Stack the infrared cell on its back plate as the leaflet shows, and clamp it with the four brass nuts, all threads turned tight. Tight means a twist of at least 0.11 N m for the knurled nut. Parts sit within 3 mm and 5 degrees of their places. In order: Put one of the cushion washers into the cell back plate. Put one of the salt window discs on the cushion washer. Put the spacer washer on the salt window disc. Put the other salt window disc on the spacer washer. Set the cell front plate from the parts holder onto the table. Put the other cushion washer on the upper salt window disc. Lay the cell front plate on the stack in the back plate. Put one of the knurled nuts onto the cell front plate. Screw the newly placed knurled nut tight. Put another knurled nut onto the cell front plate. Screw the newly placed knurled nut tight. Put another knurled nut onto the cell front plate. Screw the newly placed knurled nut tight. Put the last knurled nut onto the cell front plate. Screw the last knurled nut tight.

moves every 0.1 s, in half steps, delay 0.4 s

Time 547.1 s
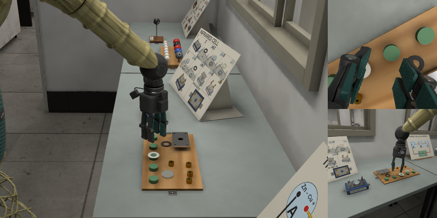C526 R493663543500600501569499572043e414528493

R500502498
hold
hold
hold
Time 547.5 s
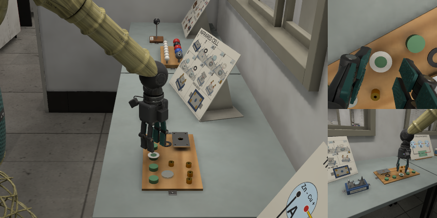C526 R493666534500600501569499572043e414529489

R500518500
R500536500
R500538500
R500526500
R498514500
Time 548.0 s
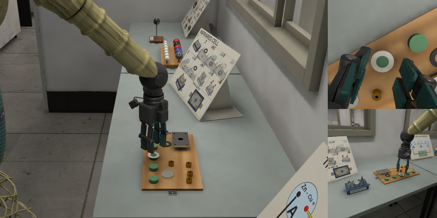C526 R493666534500600500569500572043e414529489

R500506500
hold
R500500500500500500488
hold
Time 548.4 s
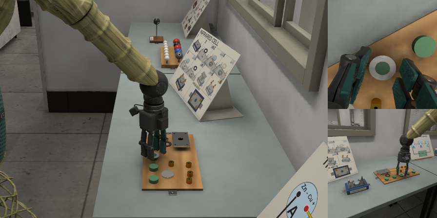C526 R493673534500600500569500572043e418531491

hold
hold
hold
R500500500500500500497
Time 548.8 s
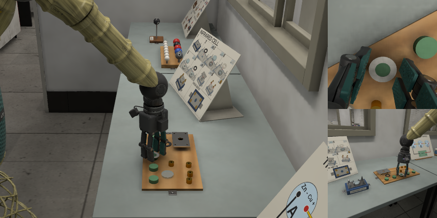C526 R493674534500600500569500572041e418532491

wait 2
R500486502
R499470508e487490496
R500458534e485486508
R500454563e488486530
R501460587e494488551
R500468601e500494563
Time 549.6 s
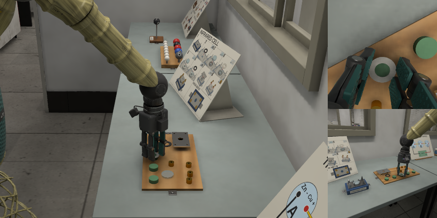C526 R493673534500600500569500572033e418531491

R499478607e504500566
R499484609e506504568
R499486609e509506569
R500490611e509510569
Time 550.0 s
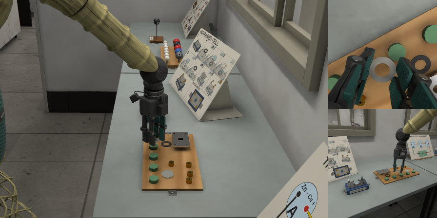C526 R493664546500600500569500572033e415528496

R499494609e509514569
R499496609e509518569
R499496607e509520569
R501498605e509522569
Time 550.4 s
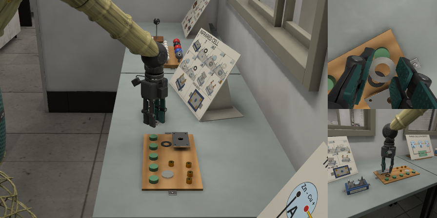C526 R493660569500600500569500572033e416529512

R502500597e508522564
R500504585e507522556
R498506569e505520544
R499506555
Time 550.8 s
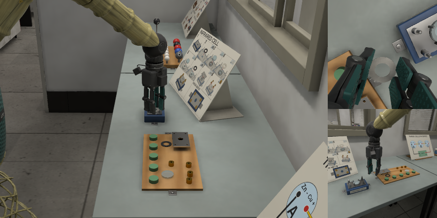C526 R492659592500600500569500572033e418533527

R500506536
R501508522
hold
hold
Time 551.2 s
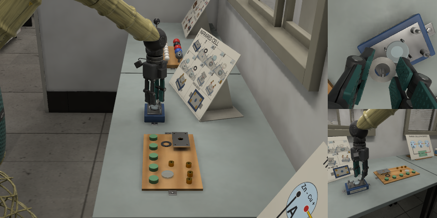C526 R492659611500600500569500572033e419537540

hold
R500500500
hold
R498508502
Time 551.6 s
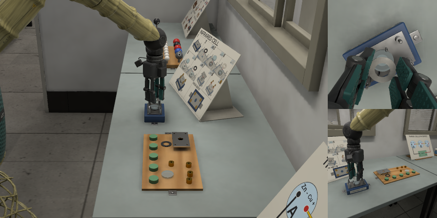C526 R492661616500600500569500572033e420540544

R498514500
R498520500
R500520500
R500518500
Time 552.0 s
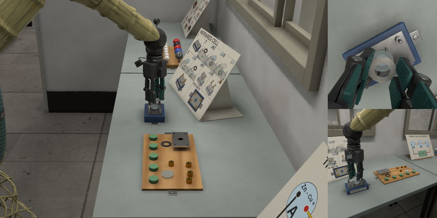C526 R492661616500600500569500572033e420540544

R500514500
R500512500
R500510500
R500508500
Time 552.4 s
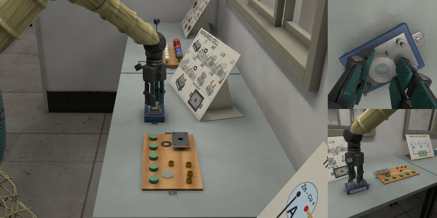C526 R492665616500600500569500572033e421541545

R498506500
hold
hold
hold
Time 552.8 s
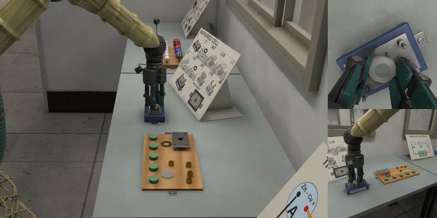C526 R492668616500600500569500572033e422542546

R500502500500500500510
hold
hold
hold
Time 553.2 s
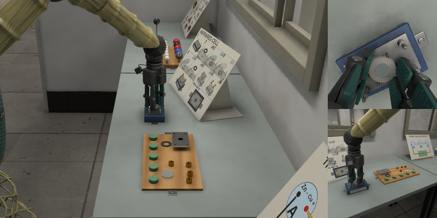C526 R492668616500600500569500572033e422542546

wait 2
R500484500
R500470496
R503464471
R505468441500502500500e496474448
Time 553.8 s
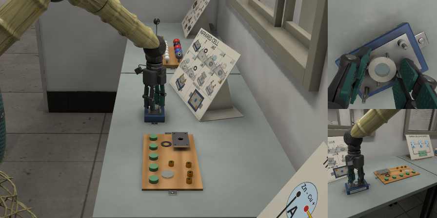C526 R492668616500600500569500572043e422543546

R510478414
R511490396500504500500
R511498392
R511498390500504500500e497482426
